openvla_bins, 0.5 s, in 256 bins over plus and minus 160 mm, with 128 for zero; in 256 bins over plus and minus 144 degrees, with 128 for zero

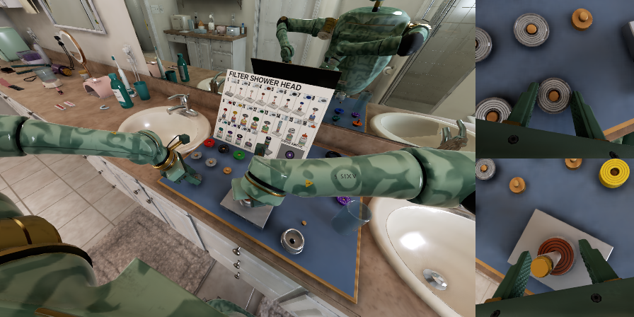R 36 97 476, -7 29 95, 99 -11 11, 64. L -157 65 580, 43 46 78, 49 61 -63, 44. Base. Camera 492, 0 -70 -71

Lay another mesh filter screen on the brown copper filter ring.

128 105 104 128 128 128 148 139 111 103 128 129 129 95 128 128 128
